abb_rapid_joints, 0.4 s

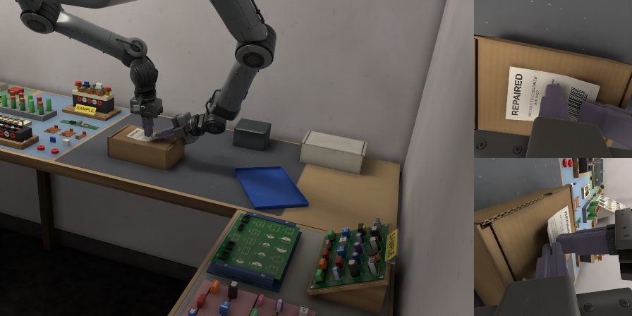R joints 40 25 -100 55 -7 39 -59, 405 -26 90, 1 90 -43, 0 43 90, 0. L joints 40 13 -81 70 -53 -49 125, 416 24 88, 17 -1 -99, 0 -100 1, 0. Torso joints 773. Base. Camera -976 -685 736, 87 25 -42, 31 -95 9
T_ROB_R: MoveAbsJ [39.9,25.2,-100.2,55.4,-7.1,39.0,-58.6], vmax, fine, tool0;
T_ROB_R: g_MoveTo 0.3;
T_ROB_L: MoveAbsJ [39.8,13.0,-80.9,70.5,-53.1,-49.0,124.8], vmax, fine, tool0;
T_ROB_L: g_MoveTo 0.0;
Set_torso [773.4];
Set_base [0.0,0.0,0.0];

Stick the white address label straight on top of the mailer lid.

T_ROB_R: MoveAbsJ [40.4,26.0,-100.2,56.7,-7.6,39.3,-58.3], vmax, fine, tool0;
T_ROB_R: g_MoveTo 12.3;
T_ROB_L: MoveAbsJ [39.5,12.8,-81.6,69.6,-51.5,-48.6,124.0], vmax, fine, tool0;
Set_base [0.1,-0.1,0.0];
